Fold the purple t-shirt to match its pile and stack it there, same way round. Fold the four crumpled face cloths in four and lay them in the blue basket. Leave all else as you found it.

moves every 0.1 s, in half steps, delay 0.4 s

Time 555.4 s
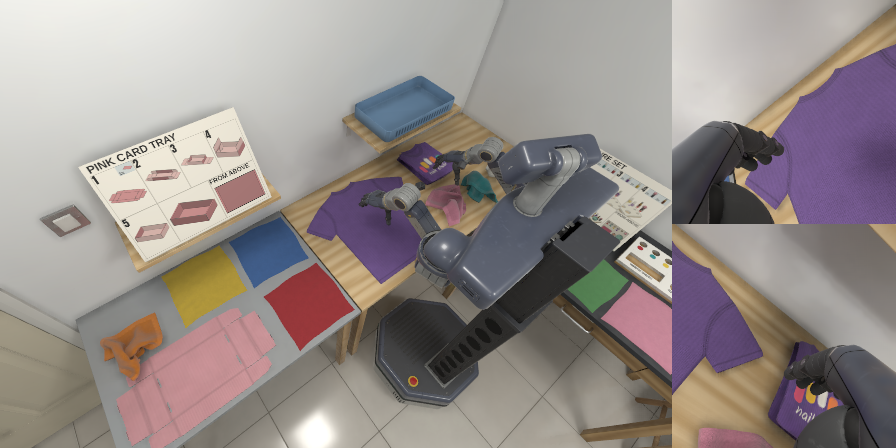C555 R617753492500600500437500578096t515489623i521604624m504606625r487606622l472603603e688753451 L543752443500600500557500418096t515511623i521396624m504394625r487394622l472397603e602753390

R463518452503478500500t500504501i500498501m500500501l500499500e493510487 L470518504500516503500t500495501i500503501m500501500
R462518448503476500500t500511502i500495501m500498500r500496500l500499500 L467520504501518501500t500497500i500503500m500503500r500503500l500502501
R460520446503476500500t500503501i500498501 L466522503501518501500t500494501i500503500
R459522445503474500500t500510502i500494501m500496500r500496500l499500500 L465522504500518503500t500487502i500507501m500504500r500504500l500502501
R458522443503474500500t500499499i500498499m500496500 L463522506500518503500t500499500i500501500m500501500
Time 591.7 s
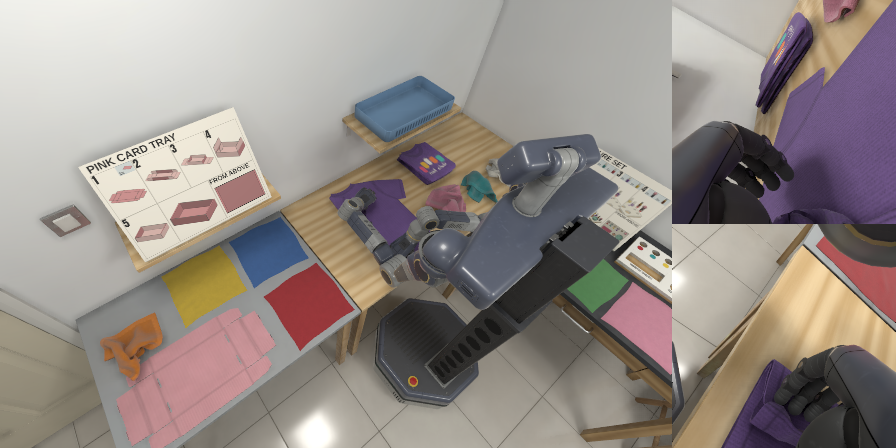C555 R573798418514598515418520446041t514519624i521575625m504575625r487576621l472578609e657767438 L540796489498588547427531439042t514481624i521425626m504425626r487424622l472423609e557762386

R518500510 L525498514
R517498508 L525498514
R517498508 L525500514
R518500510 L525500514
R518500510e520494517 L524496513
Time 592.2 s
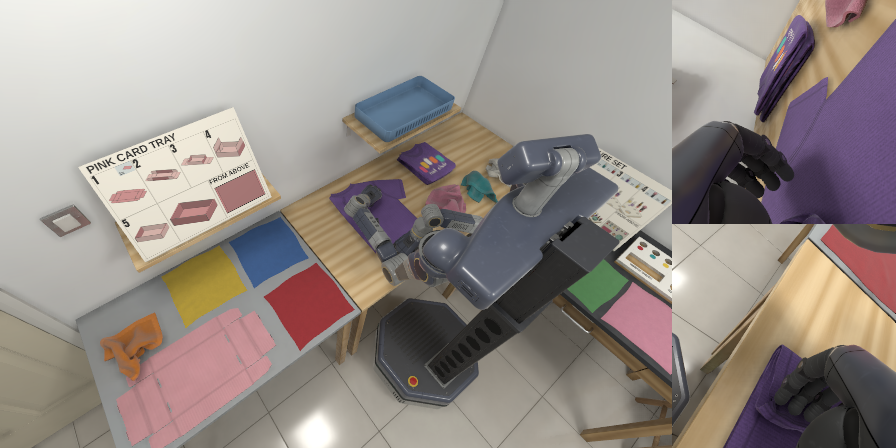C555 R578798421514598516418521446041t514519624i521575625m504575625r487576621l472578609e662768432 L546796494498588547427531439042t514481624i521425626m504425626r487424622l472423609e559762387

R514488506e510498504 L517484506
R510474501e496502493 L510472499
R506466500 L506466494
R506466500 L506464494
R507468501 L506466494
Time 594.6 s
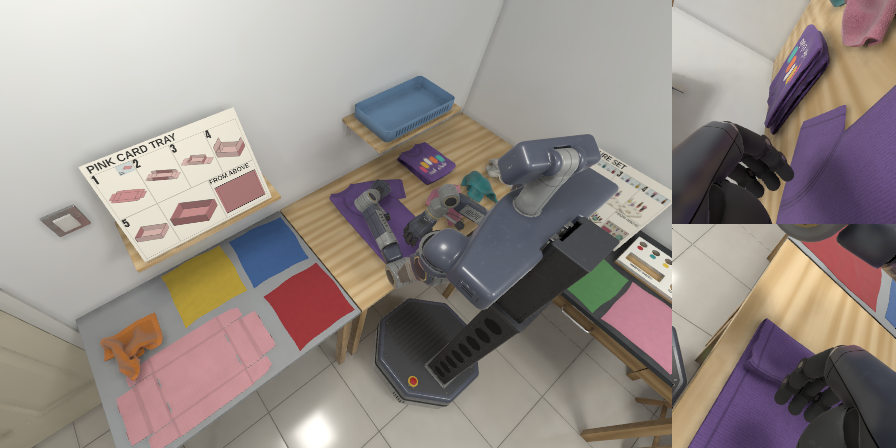C555 R589783435510598516415517449041t515519624i521575625m504575625r487575621l472577609e669767432 L553790492495588547430531435042t514481624i521425626m504425626r487424622l472423609e562764383

R530498550500506506500t500499500 L494512508
R528498551501506507500t500499500i500501500l500499500 L490502516
R528498551501506507500t500499500i500500501e524492493 L487498521
R528498551500506506500i500501500e517494492 L487498521
R528498548500506506500t500504500i500498500m500499500 L487498521
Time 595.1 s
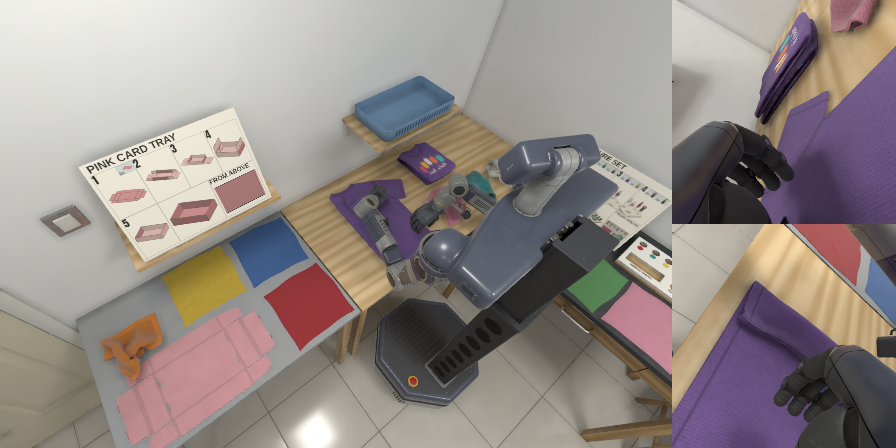C555 R597782450506599515412512454038t515521624i521574625m504574625r487574621l472577609e680763435 L552797493495588546431531434042t514481624i521425626m504425626r487424622l472423609e562764384

R525498548500506506500t500499500i500499500m500501500r500499500 L487498521
R510502552501508504500t500504500i500497500m500499500 L487498521
R493508555503510506500t500499500i500499500l501499500 L487498521
R486510557503510506500 L489500520
R486510557503508506500t500499500m500501500r500499500 L487500518
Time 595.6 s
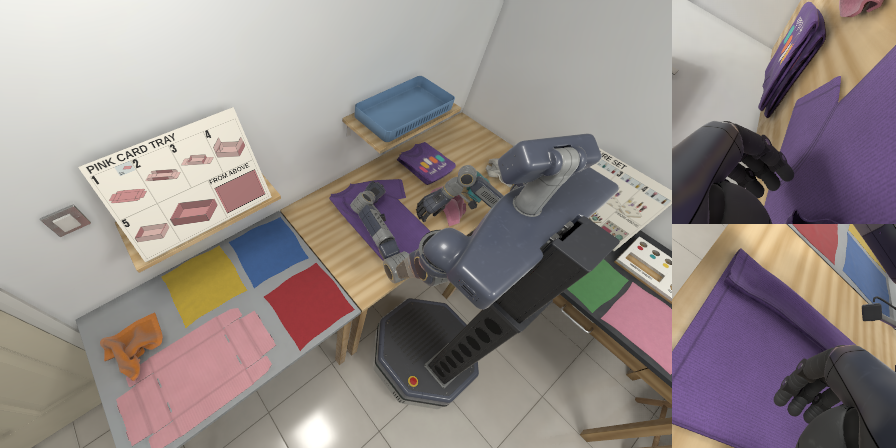C555 R605782464501599515409507460036t515522624i521573625m504574625r487574621l472576609e685761434 L548797500495588546431531434042t514481625i521425626m504425626r487424622l472423609e559760390

R487510555503508506500m500499500l500499500 L487498521
R487508555501510504500m500501500 L487498521
R484508555501510504500t500504500i500498500m500499500 L489498520
R486510557503510506500t500501500i500499500m500498500l500499500 L487496518
R486510557503508506500t500503500i500498500m500499500 L492476511
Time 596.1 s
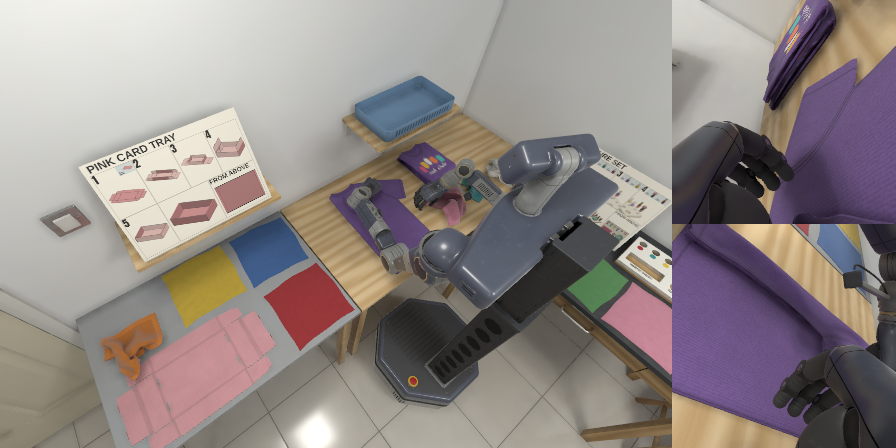C555 R602785480497599517405503467036t515522624i521572625m504573625r487573621l473575609e683760440 L545797506495588546431531434042t515481625i521425626m504425626r487424622l472423609e556756397

R487510555503508506500t500499500i500500501m500498500r500499500 L497454503
R486508554503510506500i500500501 L499446499
R487508549503510506500i500501500 L499448499
R492504531i500500499 L500468497
L500488497
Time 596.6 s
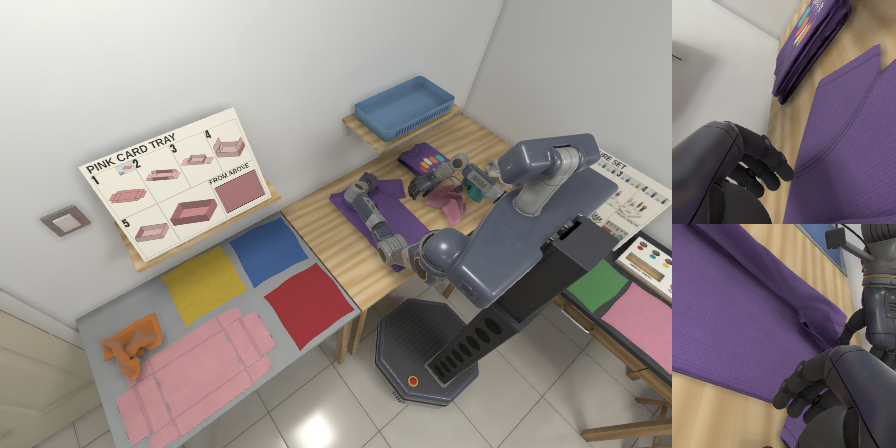C555 R597788498494598518403498477032t515524624i521571626m504571625r487572621l473574609e681758449 L543791510495588547431531434042t515481625i521425626m504425626r487424622l472423609e554752401

hold
hold
R500498497
hold
R500498497
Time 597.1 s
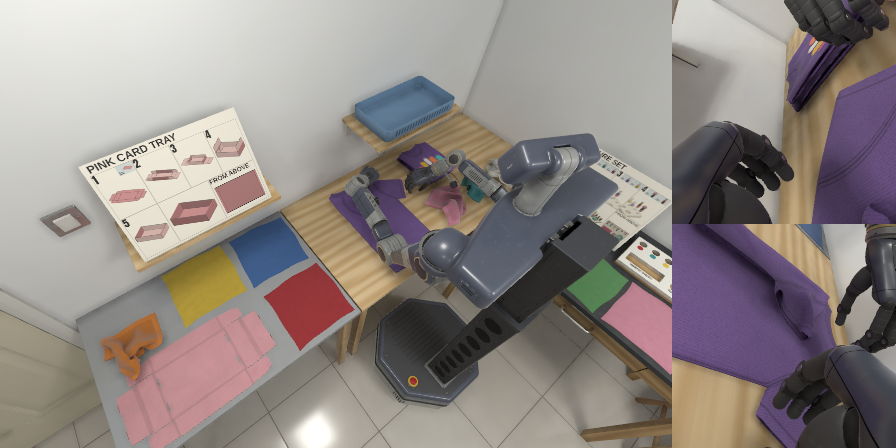C555 R596789504493598519402496480033t515523624i521571625m504571625r487571621l473574609e680757452 L542785510495588546431531434042t515481625i521425626m504425626r487424622l472423609e554752401

R499496496
hold
R500498497
hold
R499500501 L504498496
R490502513499502501500 L518496482497502500500
R482506524496504501500 L535494465494504500500i500501500
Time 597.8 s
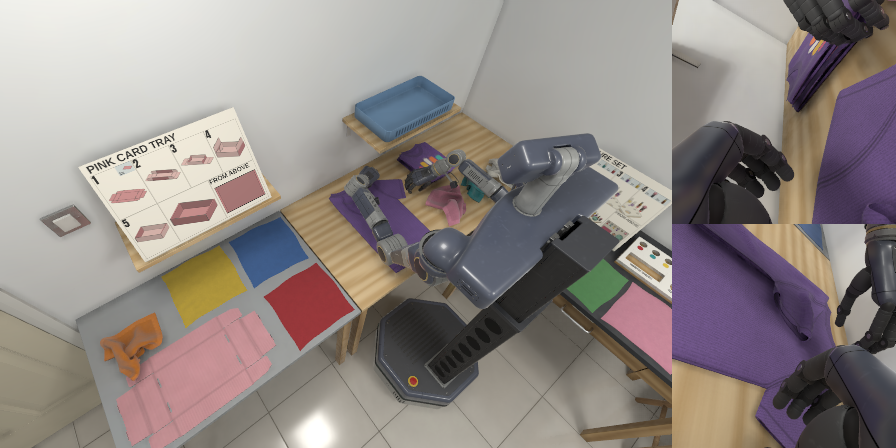C555 R596789504493598519402497480033t515523624i521571625m504571625r487571621l473574609e680757452 L542785510495588547431531434042t515481625i521425626m504425626r487424622l472423609e554752401

R479508530494504500500 L544494459493504501500
R479508530494504500500 L544494459493504501500
R479508530494504500500 L544494459493504501500
R479508530494506500500e482478538 L544494459492504500500m500501500r500501500
R477508531494506500500 L544492459492506500500
R477508531494504500500 L544492459492506500500
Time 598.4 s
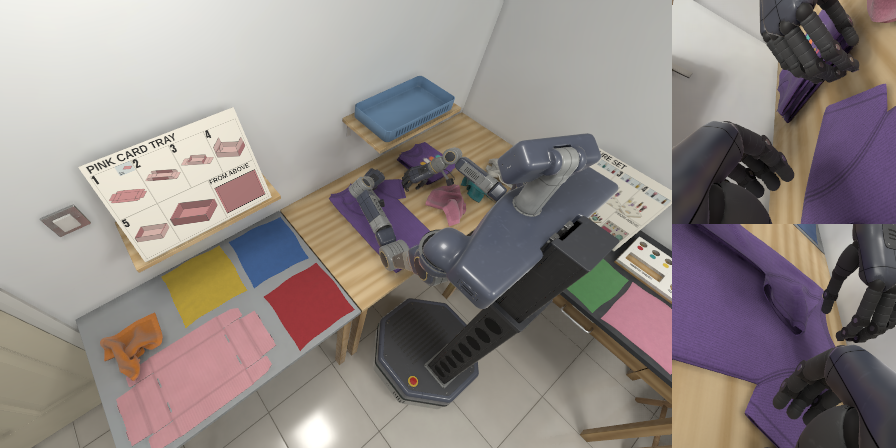C555 R591791510493599515402495483033t515523624i521571625m504571625r487571621l473574609e676754459 L551784502496590542429527435041t515481625i521426626m504425626r487424622l472423609e557757395

R479508530494504500500 L542494458492504503500
R480506528494504500500 L542494458493504501500t500499500l500501500
R487504516 L544494459492504500500
L544494459492504500500
L541498459492504500500
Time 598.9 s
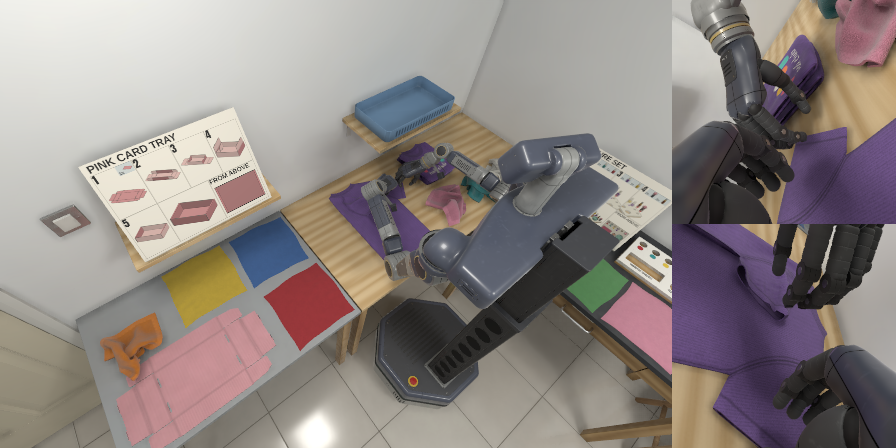C555 R585794519494599509401495488033t515523624i521571625m504571625r487571621l473574609e670748468 L563783491496593536426521436041t515481625i521426626m504426626r487425622l472423609e561762388

L541506459492504500500
L540508460493504499500
L540508460493504499500
L540508460493504499500
L541508459493504499500
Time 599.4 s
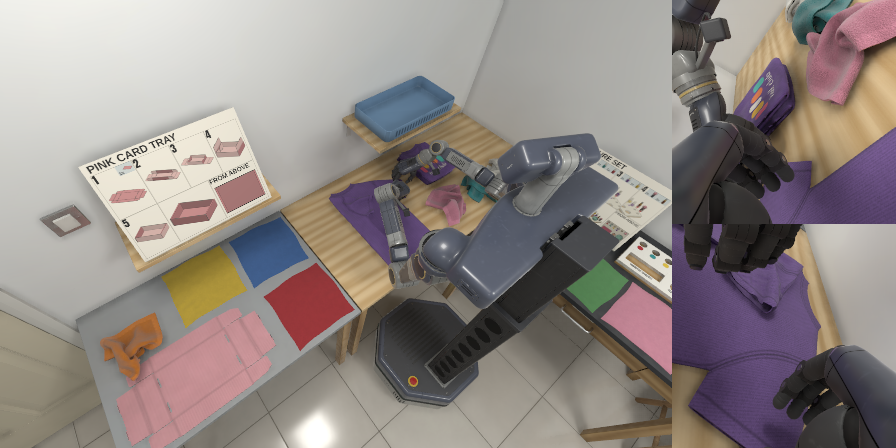C555 R584794521494599508401495488033t515523624i521571625m504571625r487571621l473574609e668747470 L575783480496596528423516438040t515481625i521426626m504426626r487425622l472423609e564765381

L541508459493504499500
L540510460492502497500
L540508460492502497500
L540508460492504500500
L540508460492504500500
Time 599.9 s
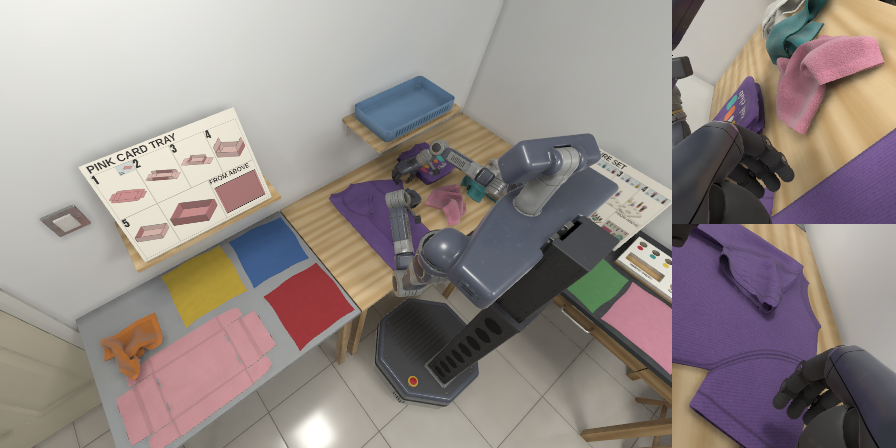C555 R584794521494599508401495488033t515523624i521571625m504571625r487571621l473574609e668747470 L586785469499598522421512439040t515481625i521426626m504426626r487425622l472423609e567767374

L540508460493504499500
L541510459493504499500
L540508460493502499500
L540508460493502499500
L540508460493504499500
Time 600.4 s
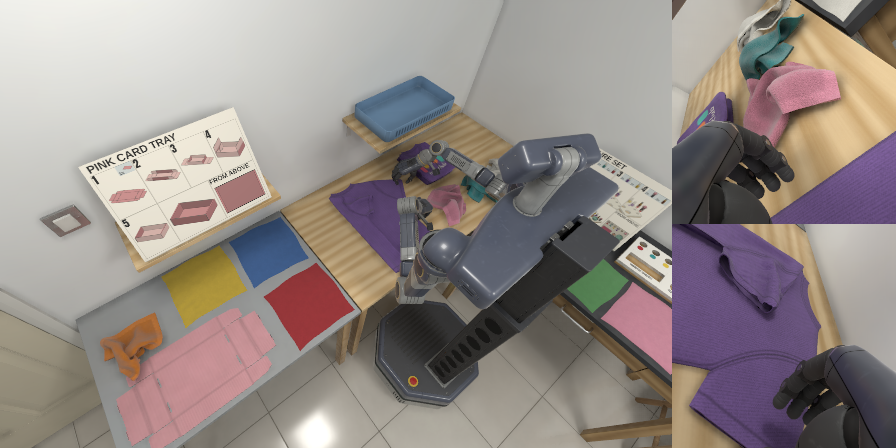C555 R584794521494599508401495488033t515523624i521571625m504571625r487571621l473574609e668747470 L596788460500599515420509441040t515481625i521426626m504426626r487425622l472423609e568769368

L538508459493504499500
L537508463493504499500
L524506476
hold
hold
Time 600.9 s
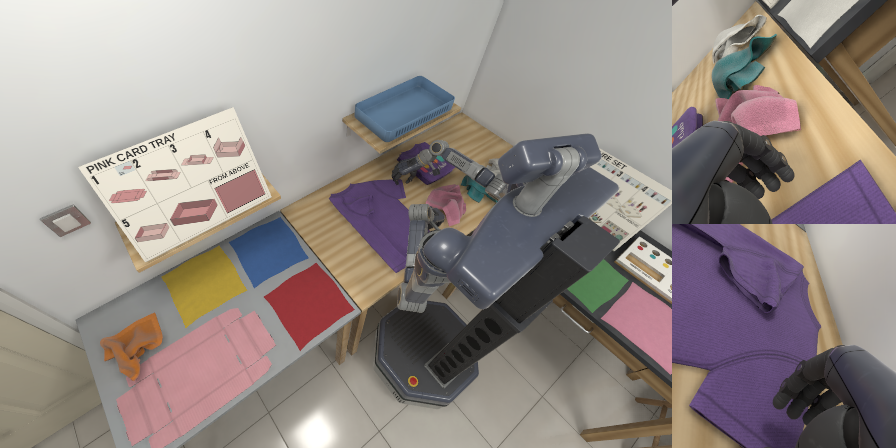C555 R584794521494599508401495488033t515523624i521571625m504571625r487571621l473574609e668747470 L608790448501600508418505443040t515481625i521426626m504426626r487425622l472423609e569769362

hold
hold
hold
hold
L499500496
hold
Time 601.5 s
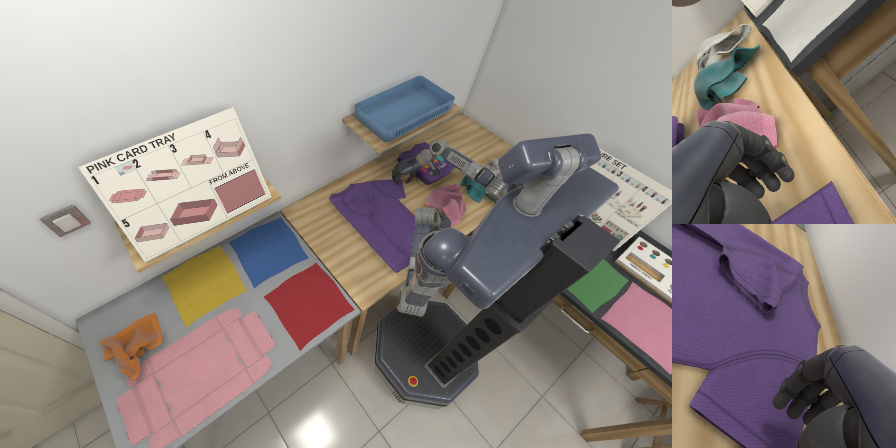C555 R584794521494599508401495488033t515523624i521571625m504571625r487571621l473574609e668747470 L611791445502600506418505444040t515481625i521426626m504426626r487425622l472423609e569769361

hold
L499498499
hold
R501502499 L501506499
R501508499 L501512499
R499512499 L501516499
R497512497 L501520499
R499512496 L501522499
R500514497 L501522499
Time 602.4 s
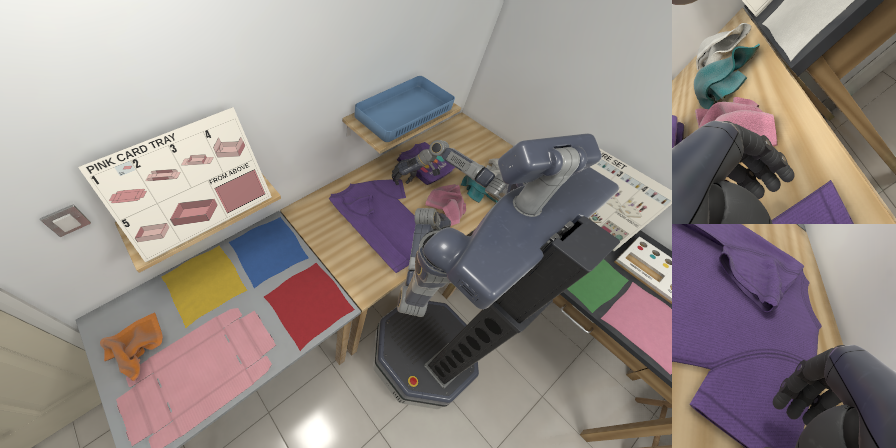C555 R584796521494600508401495489033t515523624i521571625m504571625r487571621l473574609e668747470 L611793445502600506418505444040t515481625i521426626m504426626r487425622l472423609e569769361

R499514499 L503522500
R499514499 L503520500
R500512497 L500516500
R500508497 L499512499
L500508497
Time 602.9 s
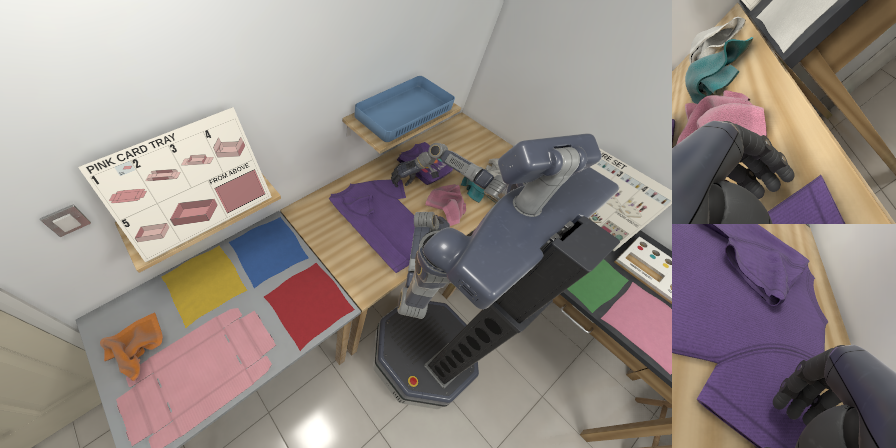C555 R584799521494600508401495489033t515523624i521571625m504571625r487571621l473574609e666748469 L612799446502600505418505444040t515481625i521426626m504426626r487425622l472423609e569769359

R499502499t500501500i500498500m500499500r500498500l500498500 Lt500499500i500501500r500503500l500503500
Rt500504499i500499500r500495500l500495500 L497506497t501495499i500504499m500502499r500507500l500506500
R499502499t501511498i500496499m500498499l500495500 L496506496t501497500i500504500m500504500r500503500l500502500
R497502497t502521495i499491498m500495499r500496500l500496500 L496506496t501494499i500504499m500502499r500504500l500504500
R494500497t503529490i499485496m500492498 L496506496t501486497i500507498m500503499r500502500
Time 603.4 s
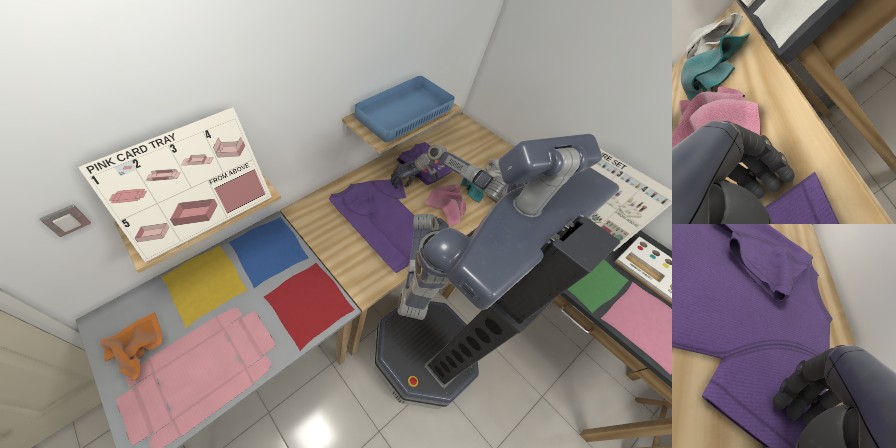C555 R584801521494599508401495488033t515523624i521570625m504570625r487570621l472573609e666749469 L612801446502600506418505444040t514481624i521426626m504426626r487427622l472425609e569769359

Rt503527489i499485496m500491498r500498500l500497500 L496506493t500497500i500502500m500503500r500502500l500502500
R499498499t502517493i500489497m500492498r500496500l500496500 L497504494m500500501r500503500l500503500
R497498497t501508497i500491498r500495500l500495500 L497502494t501491498i500505499m500504499r500503500l500503500
Rt501505499m500497500r500495500l500495500 L494504494t503477493i499514496m500508498r500504500l501504500
R497498497t500502500i500492498r500496500l500496500 L494504494t504472489i499517495m500510497
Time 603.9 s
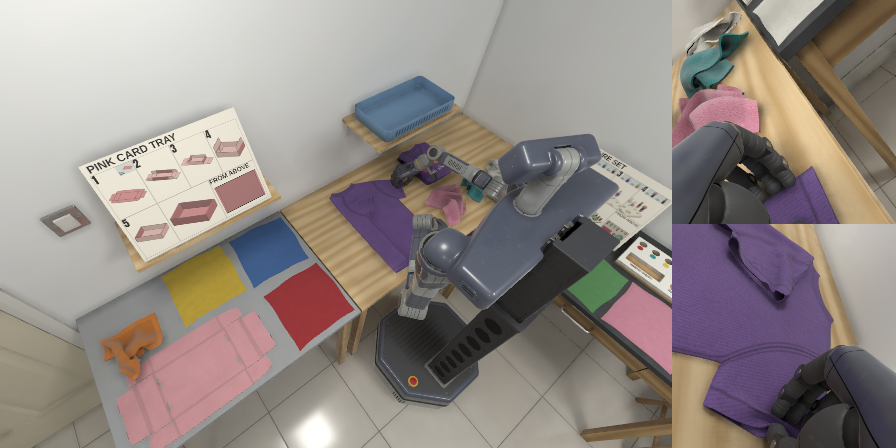C555 R583802521494600508401495488000t517547617i520560623m504563623r487566621l472568609e665749469 L611801445502600506418504444024t515471622i521433624m504430624r487432622l472430610e569770358

R497498497t500501500r500497500l500497500 L496500496t503478491i499513496m500508498r500503500l500503500
R497498497t500501500i500493498m500498500r500497500l500497500 L496498496t502484493i500512497m500506499r500504500l500505500
R497498497t500503499m500497500 L494500494i500513496m500505499r500505500
R494498497t500504499i500493498r500498500 L494500494t502483492i500515495m500506499r500505500l500505500
Rt501508497i499491497m501496499l500499500 L496500493i499516495m500506499r500504500l500504500
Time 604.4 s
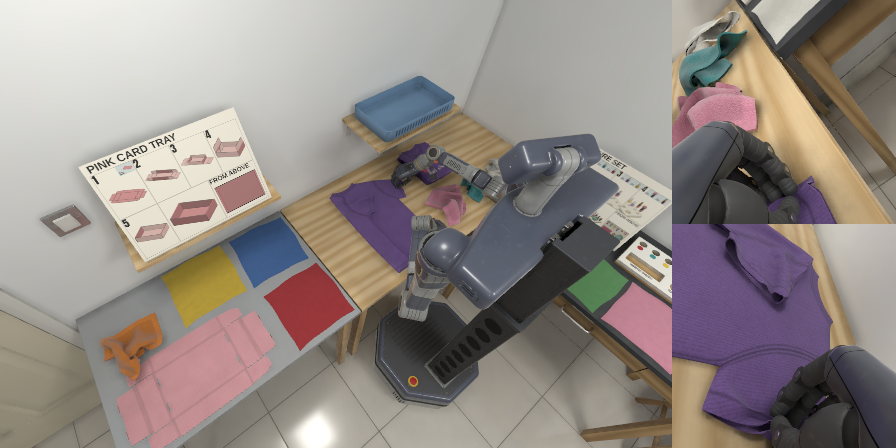C555 R582802521494599508401495488000t517548619i521559624m504559623r487559621l472561609e665749469 L610802445502600506418505444000t517455619i520441623m504439623r487436622l473434610e569770357

R497500497t501512495i499489497m501496499r500499500 L497502494t502482491r500503500l500504500
R497500497t502516492i499487495m501495498r500499500l500498500 L496502496t502481490i499517494m501506498r500503500
Rt502518490i499485494m500494497r500498500 L494502494t502479490i499518494m501506498r500503500l500503500
R497500497t503519490i499484493m500493497l500498500 L494502494i499518493m501506498
L494504494t502478489m500507498r500502500
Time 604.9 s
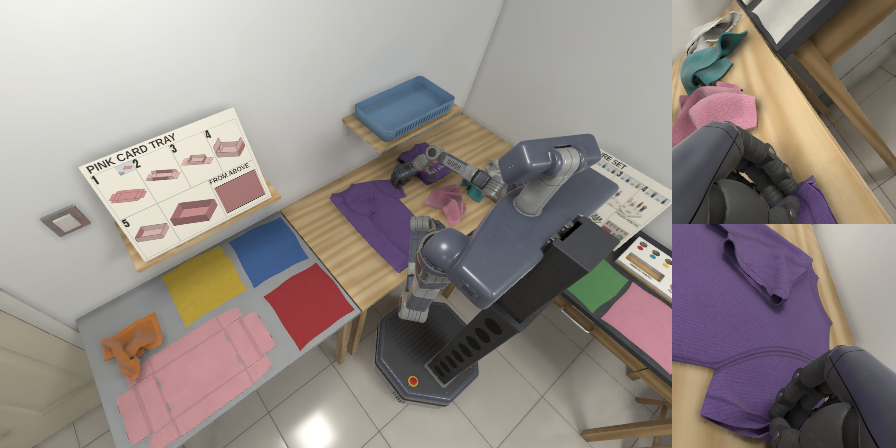C555 R581802521494599508401495488000t516547620i521558624m504557624r487556621l472558609e664749470 L609802444502600506418505444000t517456620i520441625m504443623r487443622l472442610e569770356

R497500497r500499500 L493504496t503477488i500520492r500502500l500502500
Rt504518490i500483493m500492497r500499500l501499500 Lm500508497r500502500
R499500499
Rr500499500 Lt503476488i501521492r500502500l500501500
Rt504519490i501482493r500499500l500499500
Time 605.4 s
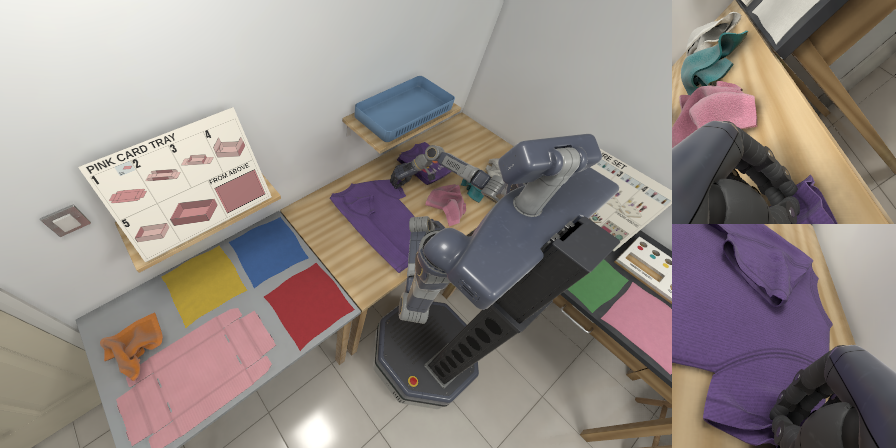C555 R580802521494599508401495488000t515550619i520558625m504556624r487554621l472556609e664749470 L608801443502600506418505444000t516455621i519441625m504444624r487446622l472445610e569770355

L499504496499500501500m500508497l500501500
Rr500499500l500499500 Lt501475487i497521491r500501500l500502500
R500500497t503519490m501492497r500499500l500499500 Lm500508497r500501500
Ri496482493l500499500 Lt502475487r500502500
Rt502520489r500499500l500499500 Li492514494m501509496l501501500
Ri497481492m501493496r500498500l500498500
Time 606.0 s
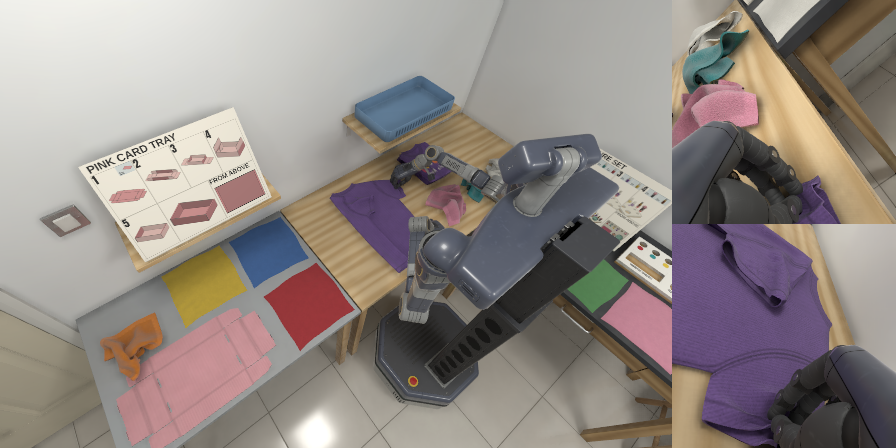C555 R580801521494599508401495489000t517550619i523557625m503554624r487553621l472555609e664748470 L607801443502600506418505443000t518456622i524443626m504445624r487448622l472446610e569770355

Rt504521488m501492496 Li492515493l500501500
Ri499480491 Lt504477487i494517492m502510496r500501499
hold
Ri496482492r500499500l500499500
Ll501501500
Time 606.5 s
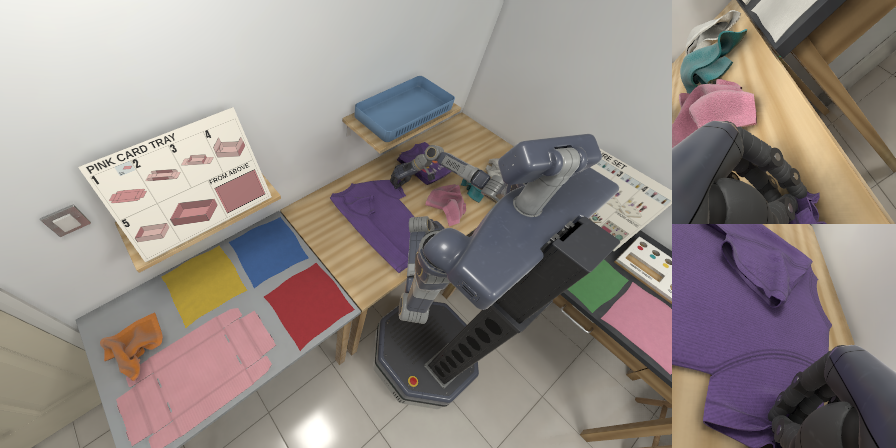C555 R580801521494599508401495489000t516550620i522557626m504553624r487551622l472553609e664748470 L607801443502600506418505444000t515452621i525447625m503444625r487450622l473448610e569770355

Lt503477487i492515493m500511495
Rt504519489
hold
Lt503477487r500501500
R500500497i499480491
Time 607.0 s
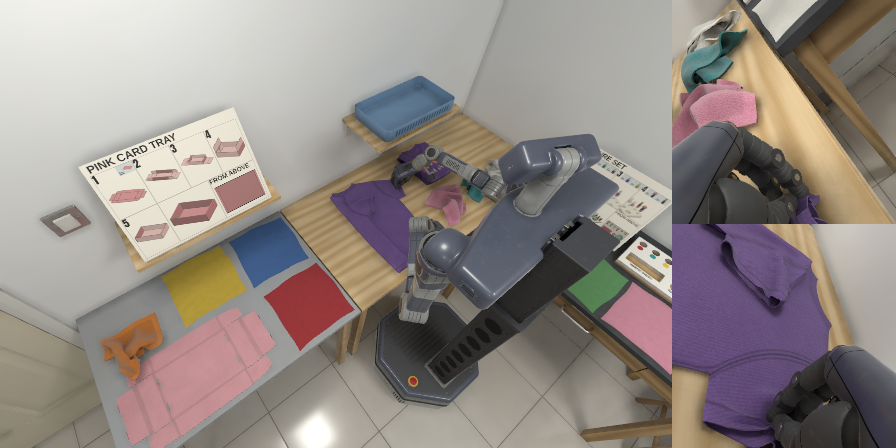C555 R580801521494599508401494488000t514553619i520556626m504552624r487549621l472551609e664748470 L607801443502600506418505444000t516452621i528449625m504444625r487451621l473450610e569770355

R496486493508500500500 L499498496
R490472487517500500500 L496492496500500500500
R487462484521498501500i495487494m501493497e518504493 L496486496503500500500
R484460482521498501500t503513492i496492496 L496484493
R482460482523498500500 L494484492501500499500
R482464482523498500500t504512493i498490495r500502500l500501500 L494484494501500499500
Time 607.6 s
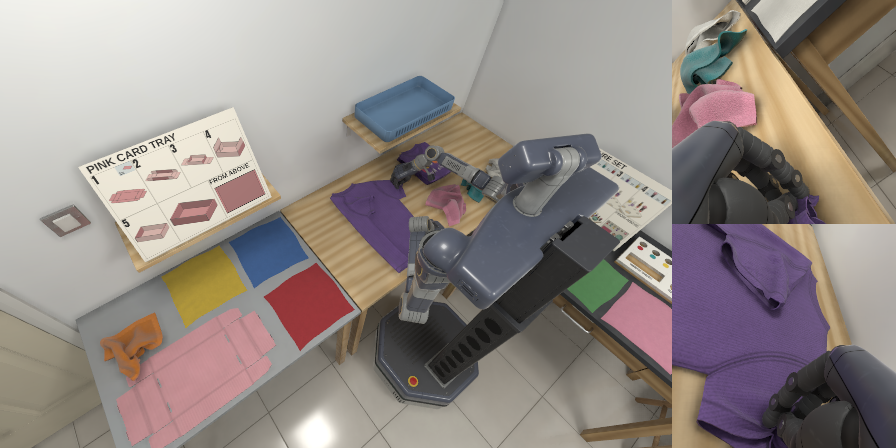C555 R579799520494599514401495488000t515558617i524547622m504551623r487549621l472551609e666750468 L607801443502600505418504444000t516451621i528449625m504444625r487452621l473450610e569770355

R480466480520496500500t504512493l500502500 L494486494504500499500
R480468480520496500500r500501500 L493486493
R486478486513498501500t504510494m501494497 L494490494
Rt502503498i499495499m500497499
Rt501496501i500499501m500499500
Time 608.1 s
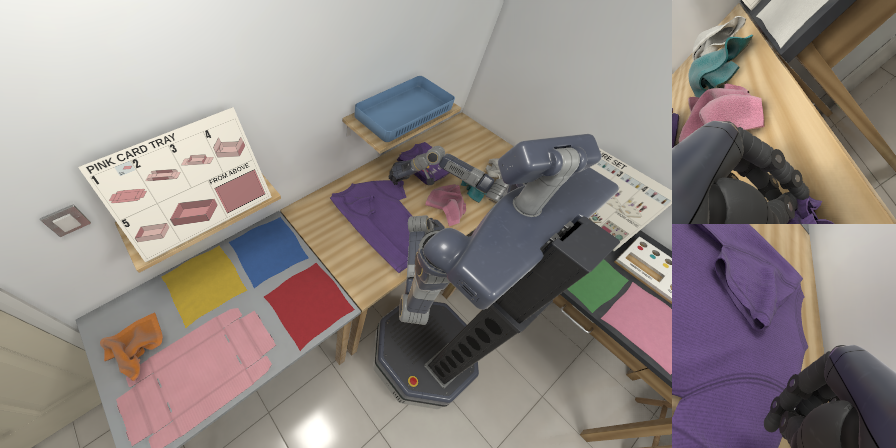C555 R574788516493593535401498484000t514559616i522548623m504551624r487551621l472552609e668751466 L605796441503600508418507444000t516451621i528449625m504444625r487452621l473450610e569770353

Rt500488504i501503503m500501501
Rt499486504i501503502
Ri501503501
Rt498488503
Ri501504501
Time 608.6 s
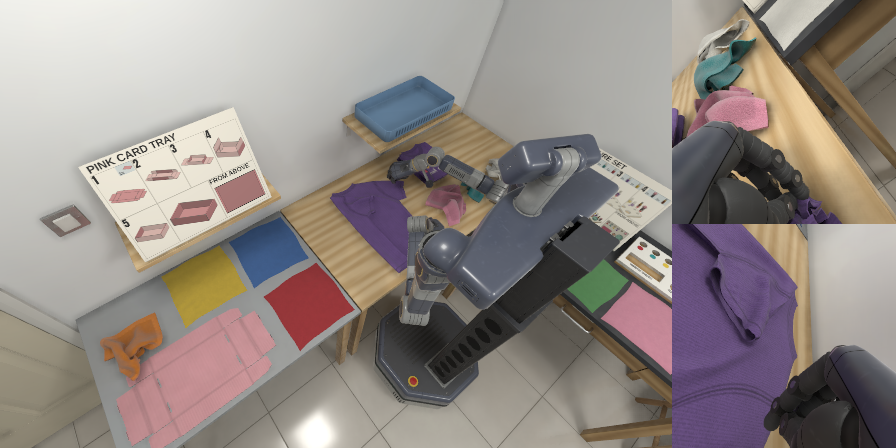C555 R573786515492592539401498484000t514556617i523550625m503550624r487551621l472553609e668751466 L605796441503600508418507444000t516451621i528449625m504444625r487452621l473450610e569770353

hold
R501500499t497490503i503505502m500504502r500501500
R504502501497500500500t497488503i502507502m499505502r500503500l500502500
R507504504493500501500t496483503i502512503m499509502r500507500l500506500
R508504506492502500500t496480504i502513503r500507500
R510506507490502499500t496481504i501510502m500508501r500508500l500508500
R508508508489500500500t499491503i500505501m501506501l500506500
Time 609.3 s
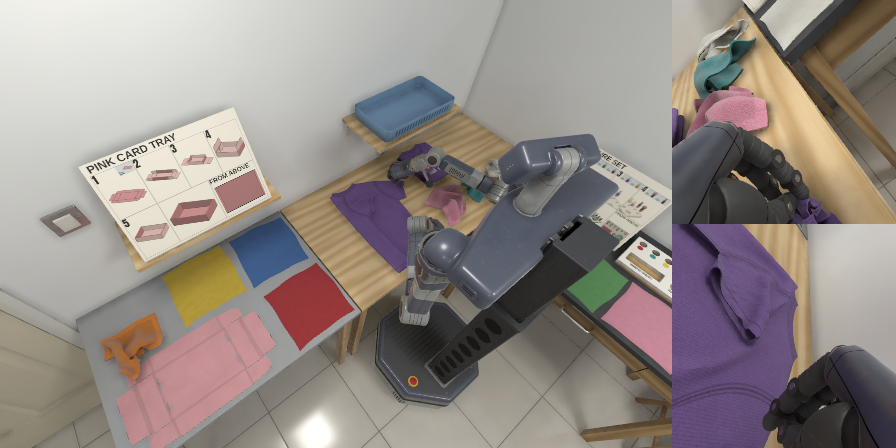C555 R573786516492592538401498484000t515553615i524549625m504549624r487552621l472553609e669751466 L605796441503600508418507444000t516451621i528449625m504444625r487452621l473450610e569770353

R510510507489500500500t501493502i499505501m501507500r500506500l500507500
R510510507489502500500t502496502
R510508510489502500500t502495502i498507500m500506500r500506500l500506500
R511508508489502500500t502496502m500504500
R511510508489502500500t502495501i498505498m500506500r500506500l500506500
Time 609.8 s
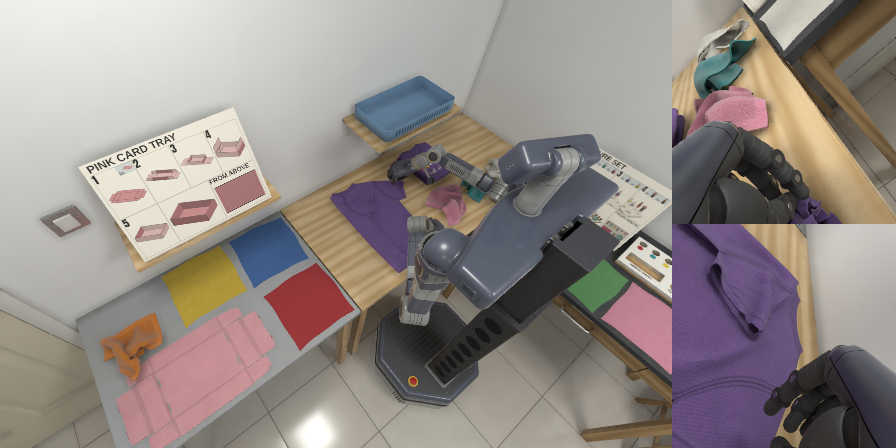C555 R575788518492595529401496485015t511532620i526563628m503560626r487561621l472563609e668750467 L605796441503600508418507444000t516451621i528449625m504444625r487452621l473450610e569770353

R513510510489500500500t501496501i498502498
R511508508489500500500t501495501i498504498m500506500r500506500l500506500
R510508507490502501500i499503499
R508508508492502500500t501495501i499504500m500505500r500505500l500505500
R510506507492500500500i499502499
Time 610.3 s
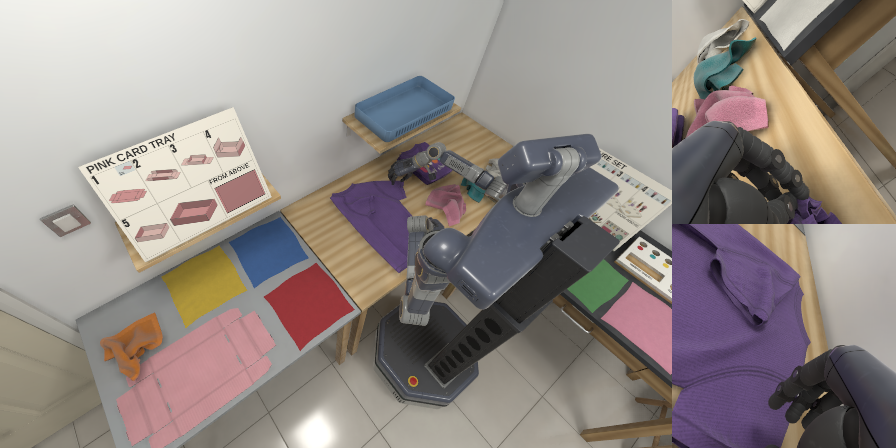C555 R578792520492598519401495487030t514525623i523570628m504569625r487569621l472571609e667748469 L605796441503600508418507444000t516451621i528449625m504444625r487452621l473450610e570770353

R508506506492500500500t501496500i499503499m500504499r500504500l500504500
R507506504492502500500m500502500
R503502503i500502500
R501500499
hold
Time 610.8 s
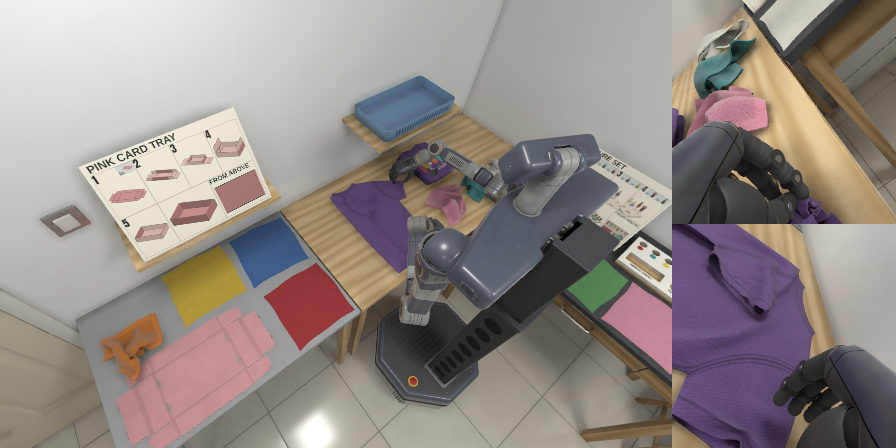C555 R581794523492599508401493488042t515518624i521575625m504576625r487576621l472578609e666747471 L605796441503600508418507444000t516451621i528449625m504444625r487452621l473450610e569770353

hold
hold
R499504499
R499510499
R499514499499500499500
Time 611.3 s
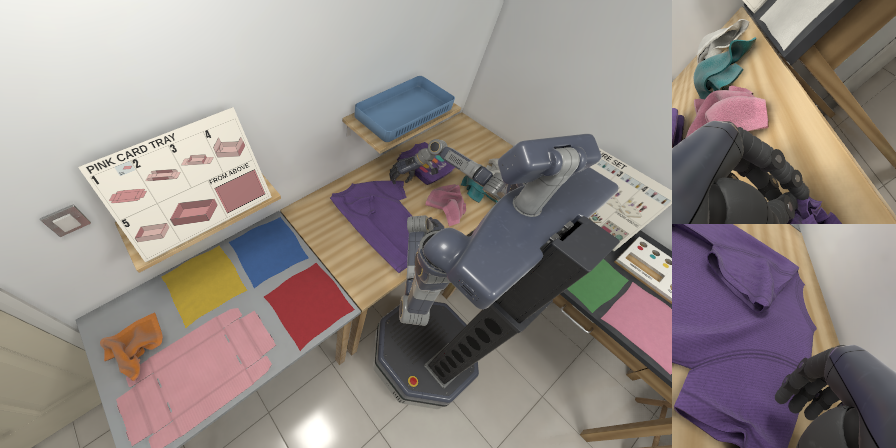C555 R582795523492599506401493489046t515517624i521577625m504577625r487578621l472580609e666747471 L605796441503600508418507444000t516451621i528449625m504444625r487452621l473450610e569770353

R499516499
R499516499
R499516499499500501500
R499514499
R500510497
R500506497
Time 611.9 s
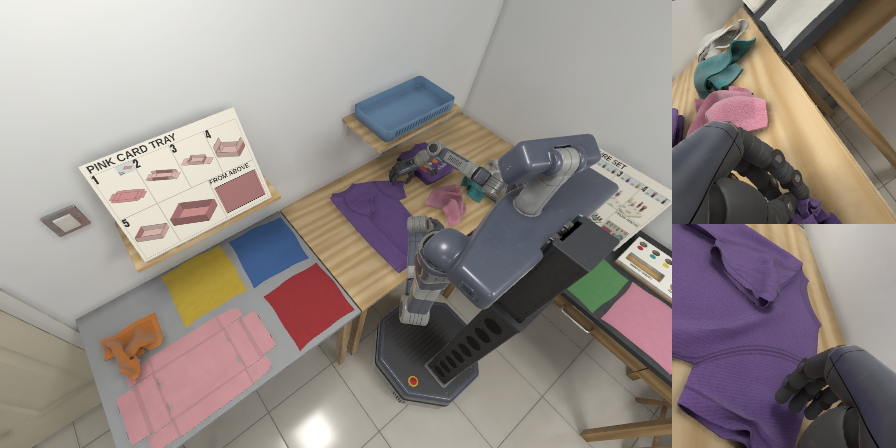C555 R582799523493600506401493489046t515517624i521577625m504577625r487578621l472580609e664747471 L605796441503600508418507444000t516451621i528449625m504444625r487452621l473450610e570770353

R500506497499500499500r500497500l500497500
R497506497t500506500i500497499m500498499r500494500l500494500
Rt501511499i500494499m500497499
R497504497t501516498i500492499m500496499
R496504496m500496500r500498500l501498500
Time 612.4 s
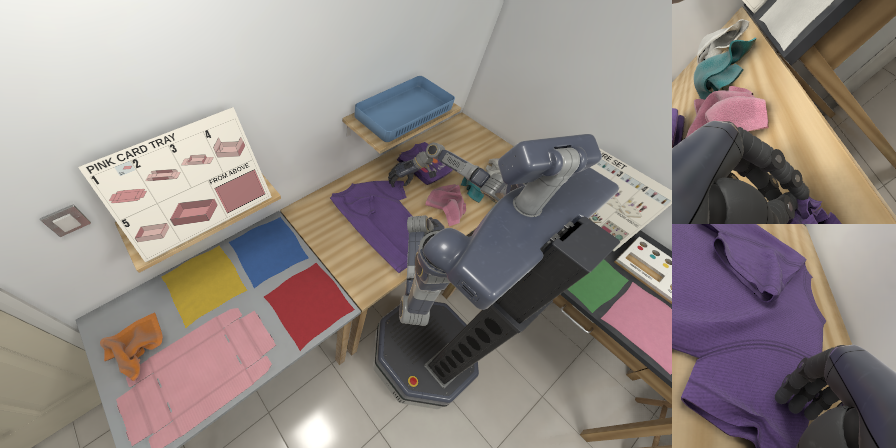C555 R582801523493600505401493489046t515516624i521577625m504577625r487577621l472579609e663747471 L605796441503600509418507444000t516451621i528449625m504444625r487452621l473450610e570770353

R494504497500500503500t501511499i500495500m500496500r500497500l501497500
R496502496t501507499i500495500m500495500r500495500l500495500
R496502496t500506499r500495500
R496502496t500505499i500495499m500495499r500495500l500495500
R496500496t500505499i500495499m500496499r500496500l500496500
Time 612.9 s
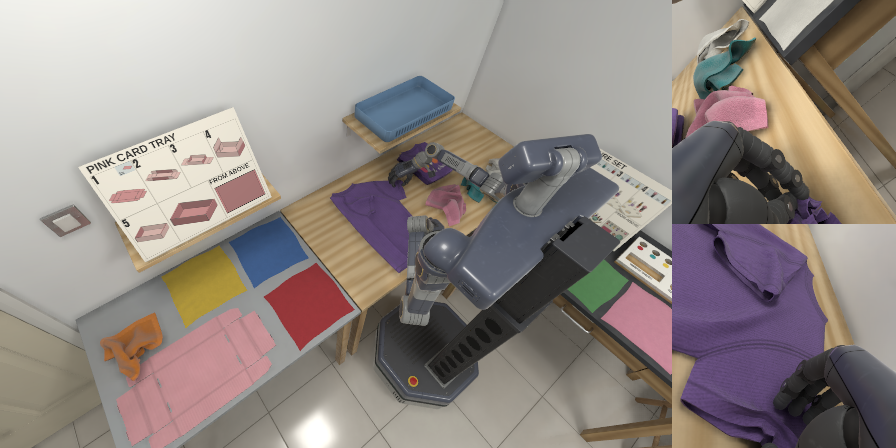C555 R581802524493600504401493489025t516530622i521569624m504572625r487571621l473573609e662747471 L605796441503600508418507444000t516451621i528449625m504444625r487452621l473450610e570770353

R497500497m500496500r500497500l500496500
R497500497t500503500i500497500r500497500
R497500497t500502500i500497500m500497500l500497500
R497500497t500503500r500497500
R497500497i500497500m500497500r500497500l500497500
